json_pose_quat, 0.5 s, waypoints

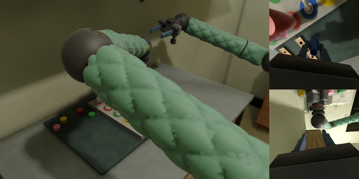R 846 -321 301, 0 100 -7, -99 -1 -17, 53. L 820 -174 73, 0 1 -100, 72 -70 0, 36. Base. Camera 236 523 610, 57 -64 -51, -74 -67 1
{"right": {"position": [0.846, -0.321, 0.301], "rotation": [0.521, -0.561, 0.471, 0.438], "gripper": 0.053}, "left": {"position": [0.820, -0.174, 0.073], "rotation": [0.002, -0.921, -0.388, -0.001], "gripper": 0.036}, "base": [0.000, 0.000, 0.000]}

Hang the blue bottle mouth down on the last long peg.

{"right": {"position": [0.846, -0.313, 0.301], "rotation": [0.519, -0.557, 0.474, 0.443], "gripper": 0.056}, "left": {"position": [0.820, -0.173, 0.094], "rotation": [-0.002, -0.922, -0.388, -0.001], "gripper": 0.033}}
